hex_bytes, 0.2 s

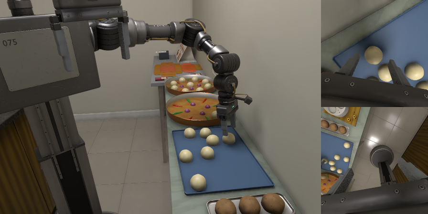R -130 91 435, 0 100 0, -81 0 -59, 110. L 268 510 812, 12 99 -10, -64 0 -77, 71. Base. Camera 578, -3 43 90, 100 6 0

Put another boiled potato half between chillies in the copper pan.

8008008008008008000007DB8029148008008005B4800800800
